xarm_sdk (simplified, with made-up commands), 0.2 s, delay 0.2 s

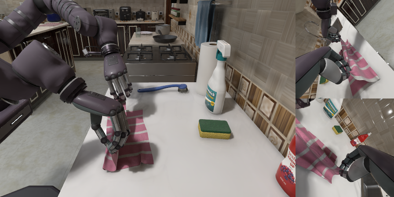R 622 -138 990, 15 -24 -96, 99 11 12, 0, tips 15 36 140, 21 48 141, 5 44 142, -13 43 136, -28 44 121. L 609 95 1004, 24 3 -97, -13 99 0, 0, tips 13 -35 140, 23 -43 141, 3 -46 142, -13 -42 136, -28 -44 121. Camera 713 -488 1306, -1 88 -47, 100 0 -1
right.set_servo_cartesian([621.5, -138.1, 990.4, 172.7, 14.8, 94.5])
right.set_gripper_position(0)
right.move_thumb(15.3, 35.8, 140.4)
right.move_index(21.1, 48.2, 141.4)
right.move_middle(5.2, 44.2, 141.8)
right.move_ring(-12.7, 42.5, 136.3)
right.move_little(-27.9, 44.3, 120.7)
left.set_servo_cartesian([608.5, 94.8, 1004.1, 180.0, 13.8, -172.6])
left.set_gripper_position(0)
left.move_thumb(12.8, -35.2, 139.9)
left.move_index(22.6, -43.4, 141.0)
left.move_middle(2.9, -46.1, 141.6)
left.move_ring(-12.7, -42.0, 136.3)
left.move_little(-27.8, -44.4, 120.7)

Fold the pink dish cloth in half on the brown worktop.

right.set_servo_cartesian([581.3, -135.3, 1020.4, 170.1, 14.9, 96.9])
right.move_thumb(19.3, 70.3, 124.4)
right.move_index(18.3, 28.8, 131.8)
right.move_middle(5.1, 32.5, 134.8)
right.move_ring(-12.7, 42.4, 136.3)
left.set_servo_cartesian([543.8, 93.9, 1042.3, 179.9, 20.3, -169.7])
left.move_thumb(19.1, -68.5, 125.2)
left.move_index(18.0, -26.2, 131.8)
left.move_middle(4.3, -33.7, 135.2)
left.move_little(-27.8, -44.3, 120.7)
